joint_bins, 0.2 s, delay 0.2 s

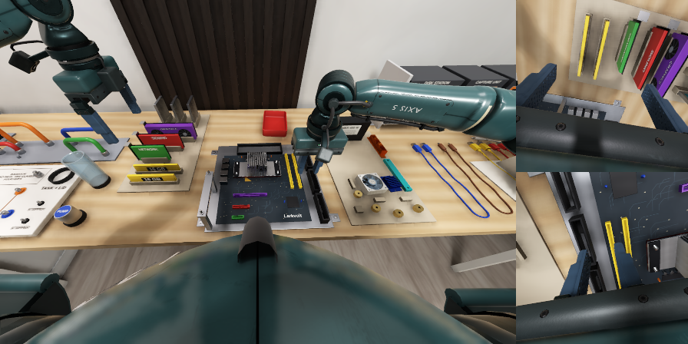R joints 92 41 -92 112 -89 88 -111, 416 -138 73, 1 1 -100, -3 100 1, 31. L joints 107 59 -91 96 101 -102 -50, 460 317 191, 0 0 -100, 100 3 0, 110. Torso joints 284. Base. Head 0 50. Camera 106 0 427, 64 0 -77, 0 -100 0

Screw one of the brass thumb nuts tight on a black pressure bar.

131 159 124 146 127 127 115 78 129 127 129 127 129 126 128 255 125 128 128 128 128 128
